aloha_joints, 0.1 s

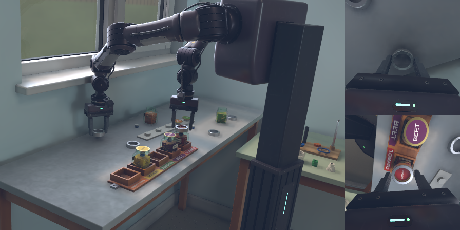R joints 94 -6 -124 103 -56 -3 -112, 310 54 921, 0 0 -100, 78 62 0, 60. L joints 74 31 -106 53 -62 3 105, 570 284 855, 0 0 -100, 17 98 0, 55. Torso joints 854. Base. Camera -722 1136 1421, 68 -67 -29, -68 -73 9
[1.283, 0.540, -1.849, 0.931, -1.078, 0.045, 1.834, 0.50, 1.646, -0.106, -2.156, 1.797, -0.973, -0.055, -1.950, 0.55, 0.854, 0.000, 0.000, 0.000]

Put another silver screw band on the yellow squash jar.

[1.284, 0.540, -1.849, 0.931, -1.078, 0.045, 1.834, 0.41, 1.647, -0.105, -2.155, 1.798, -0.974, -0.054, -1.949, 0.63, 0.854, 0.000, 0.000, 0.000]
